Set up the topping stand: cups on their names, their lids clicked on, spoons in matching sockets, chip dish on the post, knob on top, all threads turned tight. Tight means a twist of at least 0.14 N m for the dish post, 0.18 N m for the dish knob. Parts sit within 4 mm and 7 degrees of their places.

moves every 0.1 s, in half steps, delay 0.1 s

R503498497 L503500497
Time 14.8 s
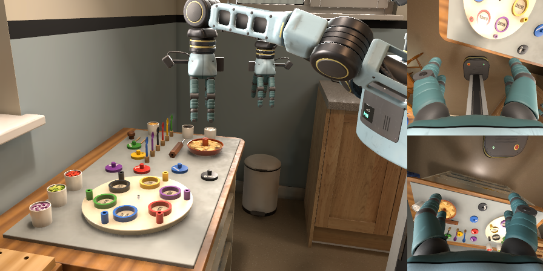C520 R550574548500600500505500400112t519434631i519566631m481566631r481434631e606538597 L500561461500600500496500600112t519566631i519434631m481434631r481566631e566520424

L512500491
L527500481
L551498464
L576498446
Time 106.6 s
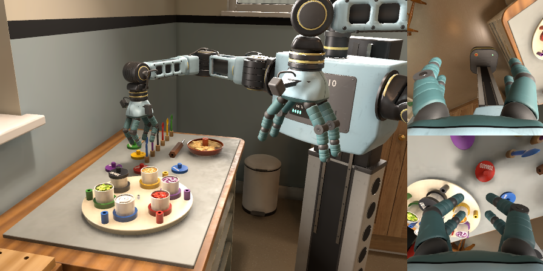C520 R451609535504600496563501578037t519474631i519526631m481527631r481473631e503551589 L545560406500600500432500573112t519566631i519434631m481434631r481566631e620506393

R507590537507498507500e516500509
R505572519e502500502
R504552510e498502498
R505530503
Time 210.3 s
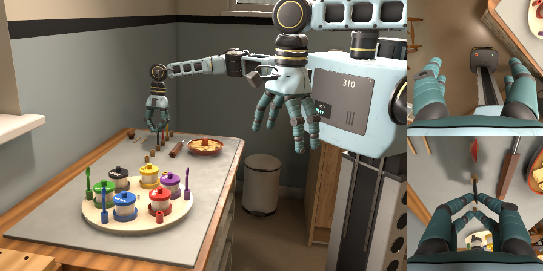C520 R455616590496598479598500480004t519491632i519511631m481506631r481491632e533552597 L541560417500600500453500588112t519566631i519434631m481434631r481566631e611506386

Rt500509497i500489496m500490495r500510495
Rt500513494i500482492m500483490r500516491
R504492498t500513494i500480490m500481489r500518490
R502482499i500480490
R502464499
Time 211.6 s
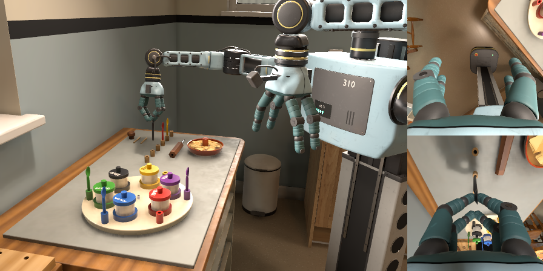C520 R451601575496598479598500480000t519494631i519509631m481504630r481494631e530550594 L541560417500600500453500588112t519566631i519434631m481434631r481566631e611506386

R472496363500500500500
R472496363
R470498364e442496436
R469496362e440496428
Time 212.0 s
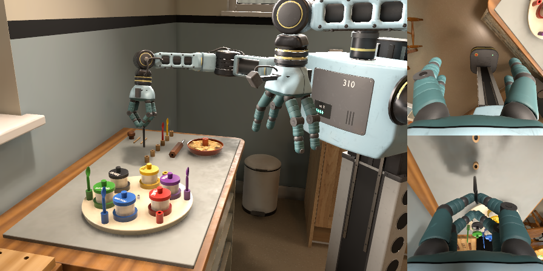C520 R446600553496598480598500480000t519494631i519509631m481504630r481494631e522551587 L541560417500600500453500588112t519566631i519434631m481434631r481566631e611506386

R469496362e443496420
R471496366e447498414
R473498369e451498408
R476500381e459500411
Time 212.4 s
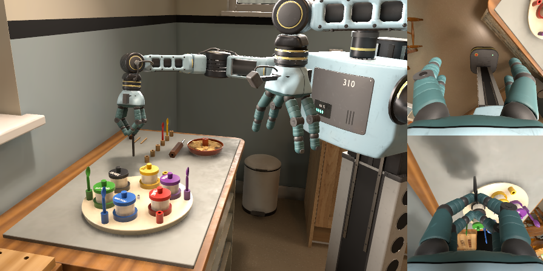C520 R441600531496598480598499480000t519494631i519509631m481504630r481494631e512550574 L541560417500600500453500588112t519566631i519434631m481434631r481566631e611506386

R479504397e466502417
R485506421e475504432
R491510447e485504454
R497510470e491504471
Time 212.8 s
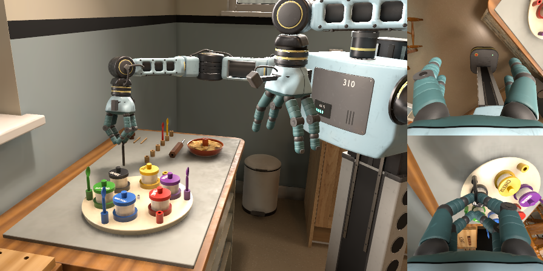C520 R436601513496598480598499480000t519494631i519509631m481504630r481494631e507550561 L541561417500600500453500588112t519566631i519434631m481434631r481566631e611506386

R500508487e495502485
hold
R502502499
hold
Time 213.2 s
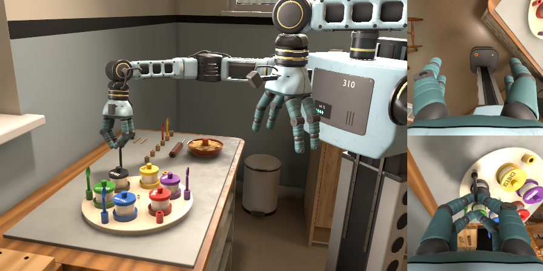C520 R436602510496598480598500480000t519494631i519509631m481504630r481494631e506550558 L541560417500600500453500588112t519566631i519434631m481434631r481566631e611506386

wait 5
R504498500
hold
hold
hold
R502496504497500499500
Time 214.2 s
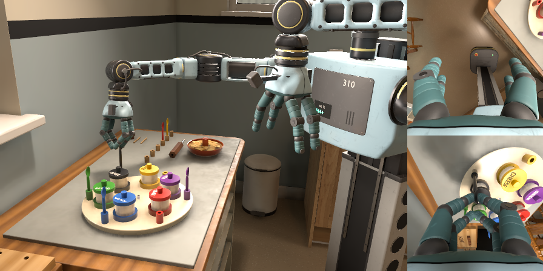C520 R436603510496598479598500480000t519494631i519509631m481504630r481494631e506550558 L541560417500600500453500588112t519566631i519434631m481434631r481566631e611506386

R503494507
R502492510495500498500
R502492510495500498500
hold
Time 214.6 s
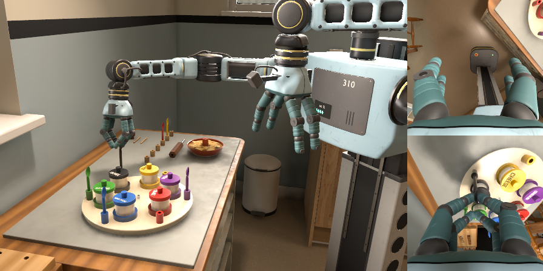C520 R436602510496598478598499480000t519494631i519509631m481504630r481494631e506550558 L541560417500600500453500588112t519566631i519434631m481434631r481566631e611506386

hold
hold
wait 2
R504502498499500498500
R502504499
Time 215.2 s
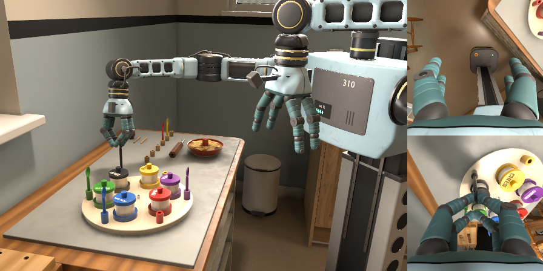C520 R436602511497597476598498480000t519494631i519509631m481504630r481494631e506550559 L541560417500600500453500588112t519566631i519434631m481434631r481566631e611506386

R502510499
R502516499i500479489
R504516498
R504514498
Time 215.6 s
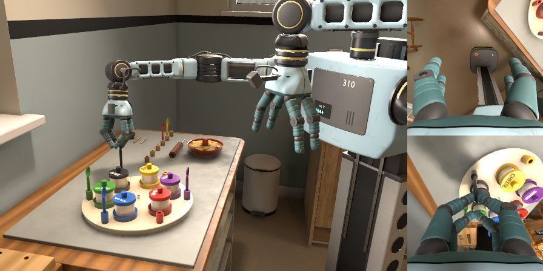C520 R435603511498597476598497480000t519494631i519509631m481504630r481494631e506551558 L541560417500600500453500588112t519566631i519434631m481434631r481566631e611506386

R504508500
hold
R503500501
hold
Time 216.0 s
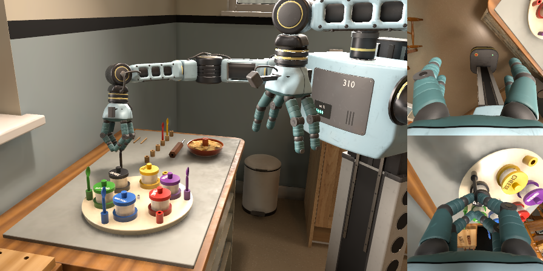C520 R435605511498597476598497480000t519494631i519509631m481504630r481494631e506552558 L541560417500600500453500588112t519566631i519434631m481434631r481566631e611506386

hold
hold
R504510498
R504522498
R504530500
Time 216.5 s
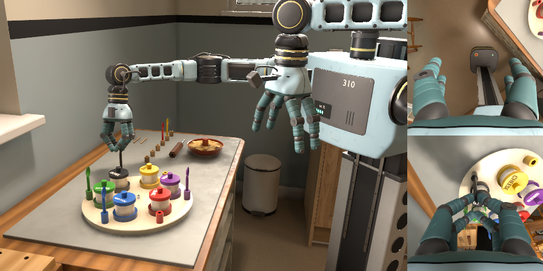C520 R435606511498597476598497480000t519494631i519509631m481504630r481494631e506552558 L541560417500600500453500588112t519566631i519434631m481434631r481566631e611506386

R503528501
R503520501
hold
hold
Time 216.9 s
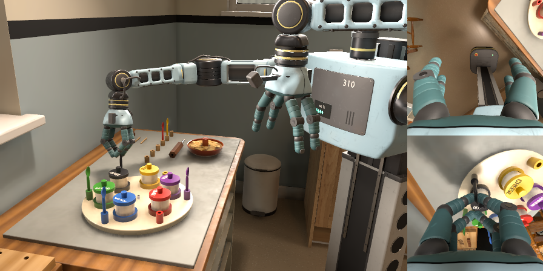C520 R435611511498597476598497480000t519494631i519509631m481504630r481494631e506554558 L541560417500600500453500588112t519566631i519434631m481434631r481566631e611506386

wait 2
Rt500506498i500489496m500491496r500509496
R504498498498498501500t499500500i500499500m500499500r500499500
Rt500498500i500502500m500502500r500498500
R504498500500498500500t500496500i500504500m500504500r500496500
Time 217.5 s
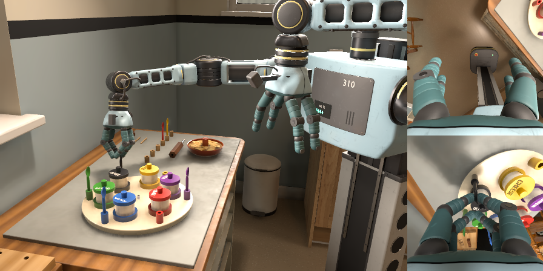C520 R435611511498597476598497480001t518493631i519510631m481505631r481493631e506554558 L541560417500600500453500588112t519566631i519434631m481434631r481566631e611506386

Rt500489500i500510500m500512500r500491500
R503496501t500486499i500514499m500515500r500488500
R502486499t500489500i500509500
R502472499t500495500i500504500
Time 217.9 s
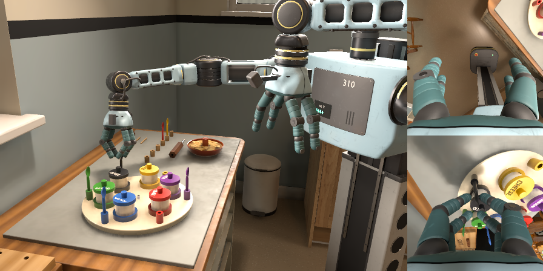C520 R435611511498597476598497481018t518483631i519518631m481514631r481485631e506554558 L541560417500600500453500588112t519566631i519434631m481434631r481566631e611506386

R504452500r500497500
R506434508
R513428534504500500500
R519432566506500499500
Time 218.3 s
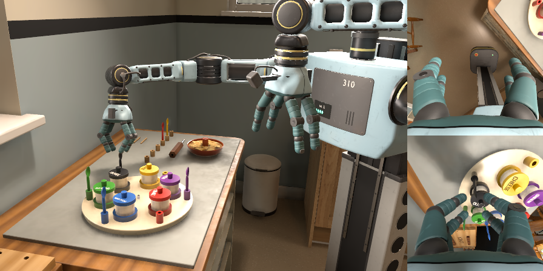C520 R435605511498597476598497481028t518478631i519522631m481521631r481479631e506552558 L541560417500600500453500588112t519566631i519434631m481434631r481566631e611506386

R528452599508500498500
R532472622508500498500
R535490634511500499500
R537500637511500499500
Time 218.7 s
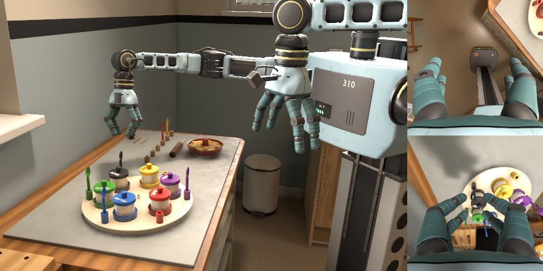C520 R439596525498598479598498480028t518478631i519522631m481521631r481479631e509549568 L541560417500600500453500588112t519566631i519434631m481434631r481566631e611506386

R537506637511500499500
R537508637510500498500
R537508637510500498500
R539508636510500498500
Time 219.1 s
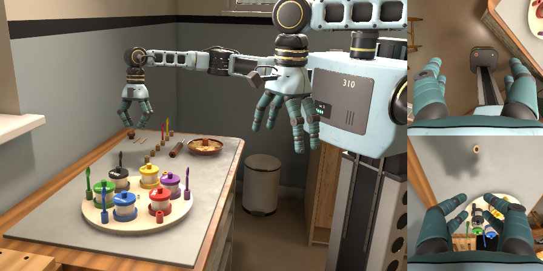C520 R444597548498599485598499480028t518478631i519522631m481521631r481479631e517549582 L541560417500600500453500588112t519566631i519434631m481434631r481566631e611506386

R539508636513500499500
R539508636513500499500
R537508637513500499500
R537510637511500499500
